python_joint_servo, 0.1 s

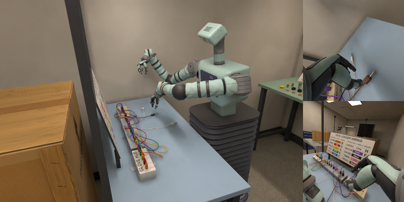R joints 25 52 41 103 142 -127 58, 410 -401 1129, 0 64 -77, 94 25 21, 16, tips 12 20 104, 12 60 106, 5 36 62. L joints 96 -5 -86 71 73 -55 45, 377 -280 893, 17 5 -98, -26 97 1, 17, tips 13 -19 104, 13 -60 106, 5 -37 62. Torso joints 248. Base. Camera 766 1024 1535, -25 -88 -40, -95 29 -5
right.servo_j([0.441, 0.910, 0.723, 1.800, 2.471, -2.220, 1.021])
right.gripper.move(0.016)
right.move_thumb(0.012, 0.020, 0.104)
right.move_index(0.012, 0.060, 0.106)
right.move_middle(0.005, 0.036, 0.062)
left.servo_j([1.674, -0.090, -1.495, 1.241, 1.283, -0.967, 0.788])
left.gripper.move(0.017)
left.move_thumb(0.013, -0.019, 0.104)
left.move_index(0.013, -0.060, 0.106)
left.move_middle(0.005, -0.037, 0.062)
torso.move(0.248)
base.move(0.000, 0.000, 0.000)

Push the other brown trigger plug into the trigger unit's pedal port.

right.move_middle(0.005, 0.037, 0.062)
left.servo_j([1.659, -0.090, -1.498, 1.231, 1.280, -0.947, 0.763])
left.move_index(0.013, -0.060, 0.105)
